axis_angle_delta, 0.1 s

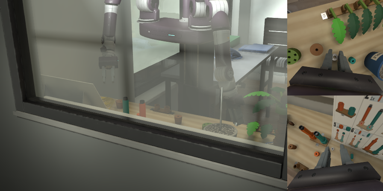R 461 -78 203, 43 45 -78, 72 -69 0, 32. L 248 541 93, -16 26 -95, 29 94 21, 21. Base. Camera 1567 1337 766, -65 -68 -34, -72 70 -3

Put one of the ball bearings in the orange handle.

right position: 0.0 0.0 0.0
left position: 0.7 -4.0 0.9; rotation: -0.28 -0.19 0.94 17.0; gripper: 1.5
base: 0.0 0.0 0.0
